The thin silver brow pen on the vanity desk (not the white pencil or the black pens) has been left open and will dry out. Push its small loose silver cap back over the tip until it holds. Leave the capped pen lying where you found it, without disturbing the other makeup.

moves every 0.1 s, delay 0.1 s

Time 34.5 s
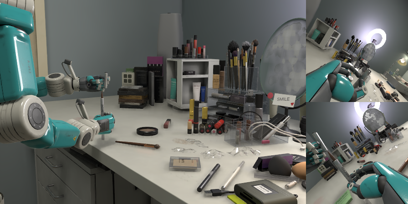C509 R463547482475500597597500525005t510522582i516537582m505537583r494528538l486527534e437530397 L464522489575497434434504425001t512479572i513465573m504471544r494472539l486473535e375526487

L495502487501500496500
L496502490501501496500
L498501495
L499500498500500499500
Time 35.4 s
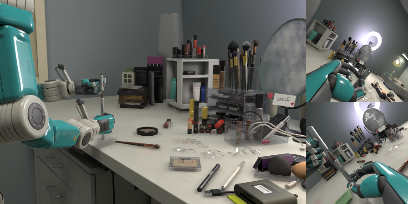C509 R463547482475500597597500525005t510522582i516537582m505538583r494528538l486527534e437530397 L463523483575493434435510425001t512479572i513465573m504471544r494472539l486473535e374530478

L499502499t500494497i500504498
L499503500
L499504500
L499505499
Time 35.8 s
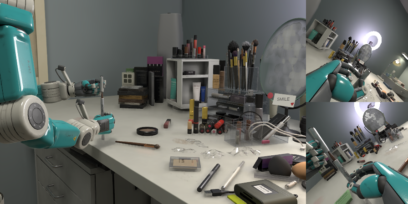C509 R463547482475500597597500525005t510522582i516537582m504537583r494528538l486527534e437530397 L463524483575493434435510425001t512479572i512464573m504471544r494472539l486473535e374530477

L499505499
hold
hold
hold
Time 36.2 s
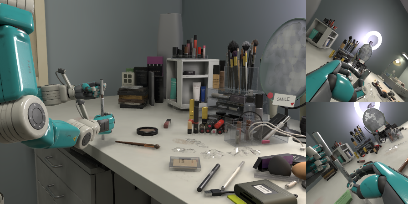C509 R463547482475500597597500525005t510522582i516537582m504537583r494528538l486527534e437530397 L463526483575493434435509425001t512479572i512464573m504471544r494472539l486473535e375531475

L499502500
L499504500
L499504500
L500503500
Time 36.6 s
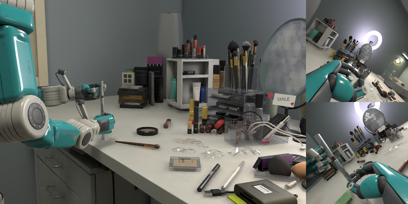C509 R463547482475500597597500525005t510522582i516537582m504537583r494528538l486527534e437530397 L463527483575493434435509425001t512479572i512464573m504471544r494472539l486473535e375531474

L500503499
L499502499
hold
hold
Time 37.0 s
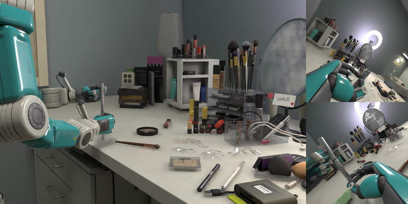C509 R463547482475500597597500525005t510522582i516537582m504537583r494528538l486527534e437530397 L463528483575493434435510425001t512479572i512464573m504471544r494472539l486473535e376531473

L499500500t500496498i500503498
Lt500499499i500501499
Lt500501500i500499500
R499500500 Lt500504500i500497500
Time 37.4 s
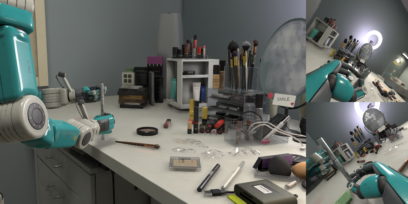C509 R463547481475500597597500525005t510522582i516537582m504537583r494528538l486527534e437530397 L463528483575493434435509425001t512479572i512464573m504471544r494472539l486473535e376531473

Lt499506500i499494500
Lt500503500i499492500m500500502r500500501l500500501
Lm500500504
Lt500499500m500500504r500502503l501502502
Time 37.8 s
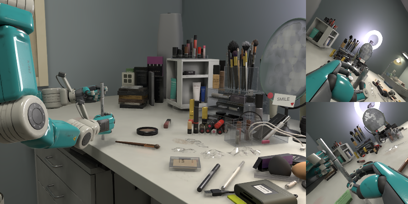C509 R463547482475500597597500525005t510522582i516537582m504537583r494528538l486527534e437530397 L463529483575493434435509425009t511484572i511459573m504471544r494472539l486473535e376531473

Lm500500503l500501502
Lr500501502l500501502
Lm500500501r500500501
L499500499500500501500r500500501l500500501
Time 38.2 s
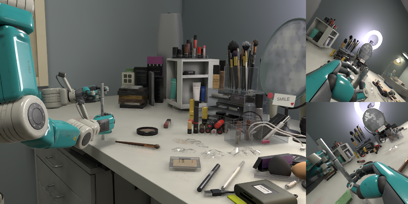C509 R463547482475500597597500525005t510522582i516537582m504537583r494528538l486527534e437530397 L463529483575493434435509425010t511483572i511455573m504471548r494474542l486474538e376531473

L500499499499500503500r500500501l500500501
L500499499498500504500
L500499499499500504500r500499501
hold
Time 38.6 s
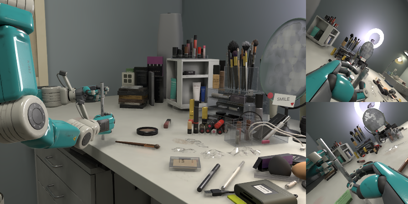C509 R463547482475500597597500525005t510522582i516537582m504537583r494528538l486527534e437530397 L463529482575495434434505425009t511483572i511455573m504471549r494474543l486474539e375531475

hold
hold
L499500500t500495500i501505500
L500500501
Li501505500
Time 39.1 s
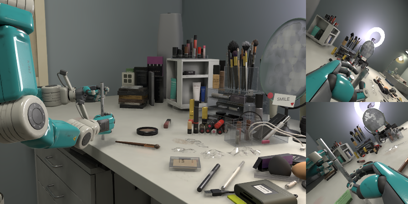C509 R463547482475500597597500525005t510522582i516537582m504537583r494528538l486527534e437530397 L463529482575497434434505425008t511482572i511456573m504471549r494473543l486474539e375530477

L499499500i500505500
Lt500499500i500505500
Li501505499
L499499500t500500499i500502498
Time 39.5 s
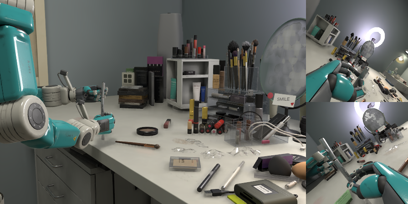C509 R463547482475500597597500525005t510522582i516537582m504537583r494528538l486527534e437530397 L463529483575496434434505425002t511478572i512462574m504471549r494473543l486474539e375530477

Lt501496497i501504497m500500499r500500499
Lt501492496i501506496m500500498r500500498l501500498
Li501505497
Lt501492497i501507497m500500498r500500498
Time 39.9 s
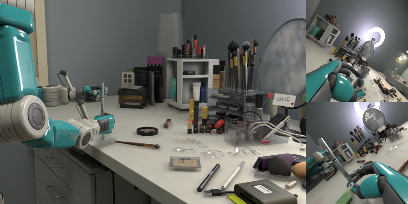C509 R463547482475500597597500525005t510522582i516537582m504537583r494528538l486527534e437530397 L463529483575497434434505425001t512479572i512464573m504471548r494473543l486474539e375530477

Lm500500498l500500498
Lm500500498r500500498
Lm500500498
hold
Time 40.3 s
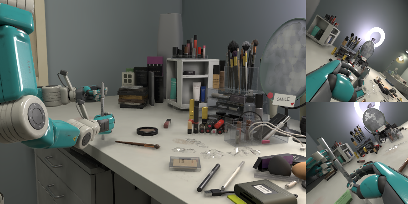C509 R463547482475500597597500525005t510522582i516537582m504537583r494528538l486527534e437530397 L463529483575497434434505425001t512478572i512464573m504471545r494473540l486474536e375530477

Lm500500498r499500498l500499499
hold
hold
L499500500499500498500t501487493i502510493m500499499r500499499l500499499
L498500500498500496500t502483490i503514490
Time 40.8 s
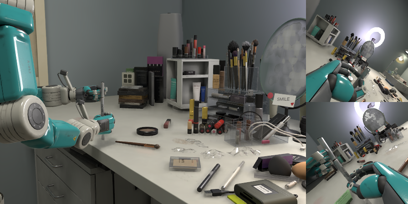C509 R463547482475500597597500525005t510522582i516537582m504537583r494528538l486527534e437530397 L463529483575496434434505425001t512478572i512464573m504471543r493473538l486473535e375530477

L498500499498500496500i503514489m500499499
L498499499498500496500t502483489i503516488r500499499
Rt501502499i499500500 L499499500
Rt500499502i500500502m500498502r500498506l500499505 L499500500499500498500
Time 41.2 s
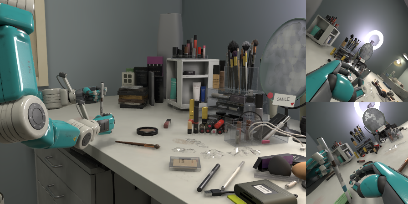C509 R463547482475500597597500525000t510528580i515534581m504534581r494528538l486527534e437530397 L463529483575490434435506425000t511477572i512464573m504470542r493472537l486473534e376531472

hold
Rt500500502i501497501
Rt500503500
Rt500502500i500499500m501501499 L498499501
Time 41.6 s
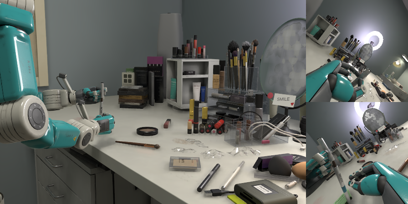C509 R463547482475500597597500525000t510527582i516534583m504533583r494526544l486526539e437530397 L463529483575489434435506425000t511477572i512464574m504470542r493472537l486473534e377531471

Rt500496501i500506501m501506500 L498499503
R498499502t500490500i500510500m500511499 L497499506
R498499503t500490500i500511500m500511500 L496499509
R497500505t500493499 L496499511
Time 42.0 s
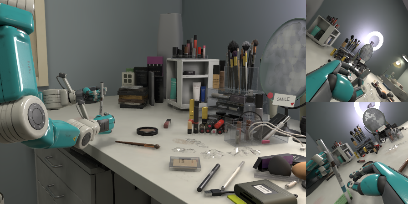C509 R463547482475500597597500525008t510522583i516539584m504541583r494526544l486526539e437530398 L463529485575489434435506425000t511477572i512464574m504470542r493472537l486473534e377531472

R496500507i500504499m500503500 L495499512
R495499510 L495499514498500499500
R495499511 L494499514494500497500
R495499512 L495500514492500496500
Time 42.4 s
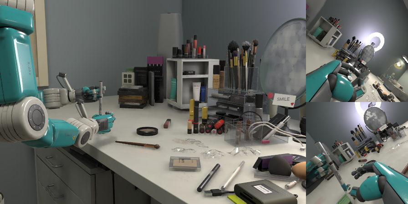C509 R462547486475500597597500525018t510517582i516545583m504545583r494526544l486526539e436531400 L461529491574487435435505424000t511477572i512464574m504470542r493472537l486473534e377531474

R495499512 L495500513492500496500
R495499511 L496499511493500497500
R496500509 L496499509494500498500
R496500506 L497499506496500498500
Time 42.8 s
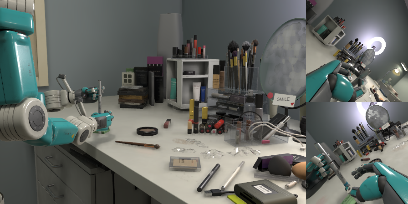C509 R460547491475500597597500525018t510517582i516545583m504545583r494526544l486526539e434532405 L459528496573476437435500424000t511477572i512464574m504470542r493472537l486473534e379530475

R497499504 L498500503
L499500501499500499500t504483489
L499499500
hold
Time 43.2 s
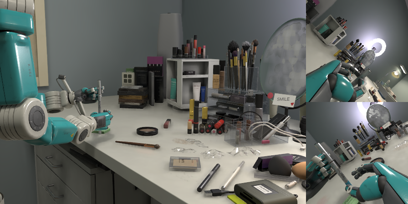C509 R459547492475500597597500525018t510517582i516545583m504545583r494526544l486526539e434532407 L459529498573472437435499424000t511477572i512464574m504470542r493472537l486473534e379530475

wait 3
R500500500
hold
R500500499
hold
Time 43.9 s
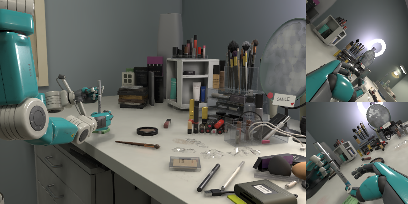C509 R459547492475500597597500525018t510517582i516545583m504545583r494526544l486526539e434532407 L459528498573472437435499424000t511477572i512464574m504470542r493472537l486473534e379530475

hold
R499499504 L499500499
R498499508
R497499509
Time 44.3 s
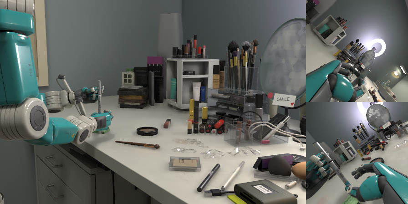C509 R459547493475500597597500525018t510517582i516545583m504545583r494526544l486526539e434532408 L459528497573472437435499424000t511477572i512464574m504470542r493472537l486473534e379530475

R497498508 L499500500
R498499506
R498500504 L499500499
R499499502
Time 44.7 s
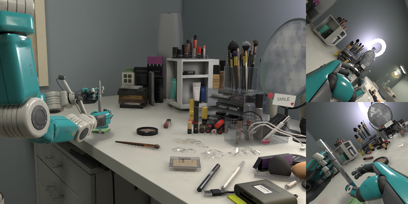C509 R459547496475500597597500525018t510517582i516545583m504545583r494526544l486526539e433533411 L459529498573472437435499424000t511477572i512464574m504470542r493472537l486473534e380530475

hold
hold
hold
Rt500505500i500495500m500495500
hold
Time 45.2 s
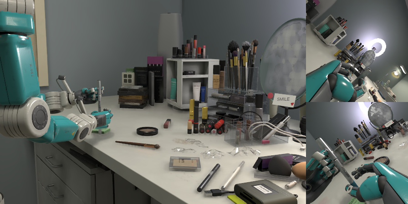C509 R459547497475500597597500525018t510517582i516545583m504545583r494526544l486526539e433533412 L459529498573472437435499424000t512477572i512464574m504470542r493472537l486473534e380530475

Rt500505500i500495500m500495500
Rt500505500i500495500m500495500
Rt500505500i500495500m500495500
Rt500501500i499495500m500494500
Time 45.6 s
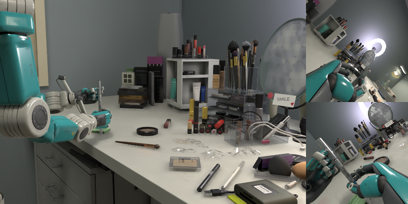C509 R459547497475500597597500525007t510522582i516539583m504539583r494526544l486526539e433533411 L459529498573472437435499424000t512477572i512464574m504470542r493472537l486473534e380530475

Rt500505498i499498499m500498499
Rt501511496i499497498m499497497r500500498l501500499
Rt501512496l501500498
Rt501511497i499495499m499495498
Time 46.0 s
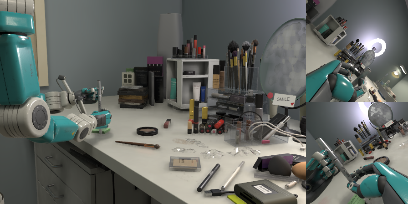C509 R459547497475500597597500525005t510523582i516538583m504538583r494526543l486526539e433533411 L459529498573472437435499424000t512477572i512464574m504470542r493472537l486473534e380530475

Rr500500498l500500498
Ri499494498
hold
Rr500500498l500500498
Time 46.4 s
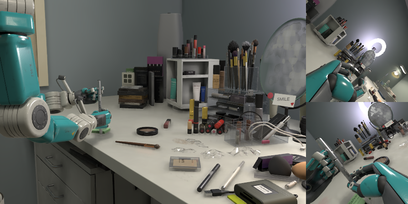C509 R459547497475500597597500525005t510523582i516537583m504538583r494526541l486526537e433533411 L459529498573472437435499424000t512477572i512464574m504470542r493472537l486473534e380530475

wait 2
L499500499
L499501499
L499502499
L499502500
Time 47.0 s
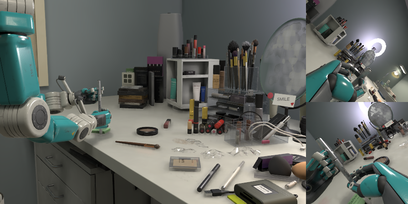C509 R459547497475500597597500525005t510523583i516537583m504538583r494526539l486526535e433533412 L459529497573472437435499424000t513477572i512464574m504470542r493472537l486473534e380530475

L500503500
L500503500
L499502499
hold
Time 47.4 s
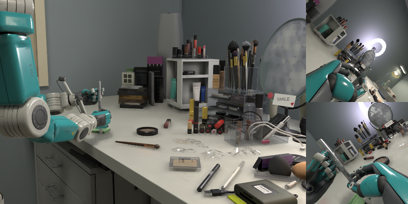C509 R459547497475500597597500525005t510523583i516537583m504538583r494526539l486526535e434533412 L459530497573472437435499424000t514477573i513464574m504470542r493472537l486473534e380530475

hold
hold
L499499499
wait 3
L499500499t500489494i502510494
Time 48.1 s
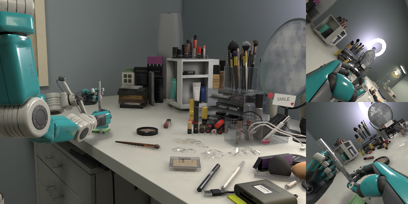C509 R459547497475500597597500525005t510523583i516537583m504538583r494526539l486526535e433533412 L459530497573472437435499424000t514477572i512464574m504470542r493472537l486473534e380530475

L499501500t500498499i500502499
L499502500t500502500i500498500
Lt500504500i500496500
Lt499508500i500490500m500500501r500500501l500500501
Lt497515499i498482499m500501503r500500502l500501502
